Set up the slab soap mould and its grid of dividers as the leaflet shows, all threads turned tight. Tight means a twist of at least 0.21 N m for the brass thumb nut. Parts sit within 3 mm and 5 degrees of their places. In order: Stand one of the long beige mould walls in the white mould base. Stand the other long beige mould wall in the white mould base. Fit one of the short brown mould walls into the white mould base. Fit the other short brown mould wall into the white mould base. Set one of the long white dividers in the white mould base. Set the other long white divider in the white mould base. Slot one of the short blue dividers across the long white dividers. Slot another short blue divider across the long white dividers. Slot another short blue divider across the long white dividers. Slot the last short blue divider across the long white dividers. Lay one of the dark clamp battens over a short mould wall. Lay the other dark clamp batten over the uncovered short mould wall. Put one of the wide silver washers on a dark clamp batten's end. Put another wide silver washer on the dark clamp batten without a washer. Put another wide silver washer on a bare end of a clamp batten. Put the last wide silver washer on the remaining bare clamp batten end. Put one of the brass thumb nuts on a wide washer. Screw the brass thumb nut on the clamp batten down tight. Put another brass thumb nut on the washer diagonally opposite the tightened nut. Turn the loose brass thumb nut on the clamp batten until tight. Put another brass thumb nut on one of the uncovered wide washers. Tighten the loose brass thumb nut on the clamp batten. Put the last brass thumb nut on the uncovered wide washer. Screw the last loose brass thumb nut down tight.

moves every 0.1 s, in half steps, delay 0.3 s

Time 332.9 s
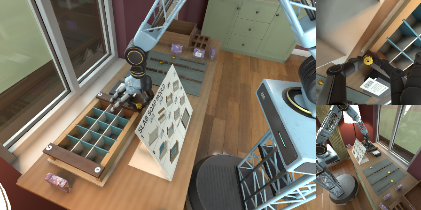C546 R492655398500600500401500485026t500474677i530625657m500523678r470624657e557490386

R500500500500566500500t500528487i500492506r500492506
R500498500500566500500t500528487i500492506m500460479r500492506
R499498498501564502500i500492506r500492506
R499498498500564500500i500492505r500492505
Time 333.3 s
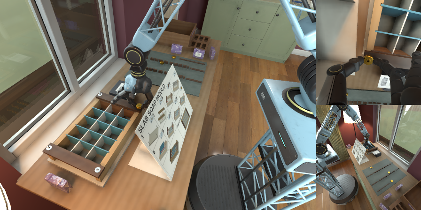C546 R492655398501600500408501538022t500476675i530617663m500521677r470617663e554490378

R499498498500566500500i500492505r500492505
R499498498500566500500i500492505r500492505
R499498498500564500500i500492505r500492505
R499498498500564500500r500492504
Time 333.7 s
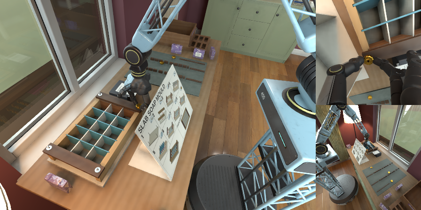C546 R492655398500600500436500577022t500476675i530607670m500522677r470607670e553490371

R499498498500566500500
R499498498500566500500
R499498498500564500500r500497501
R499498498500564500500
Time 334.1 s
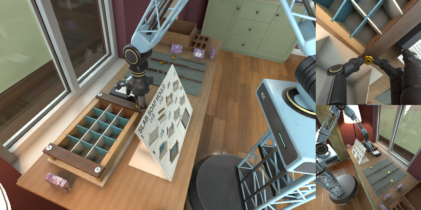C546 R492655398500600500479500598022t500476675i530599675m500522677r470598675e551491364

R499498498500566500500
R499498498498566501500
R499498498498566501500
R500498500500564500500
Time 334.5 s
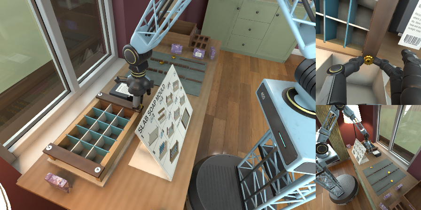C546 R492655398501600500520500598022t500477675i530599675m500522677r470595676e550492359

R500498500500560500500
R500498500500538500500
R500498500500516500500
hold
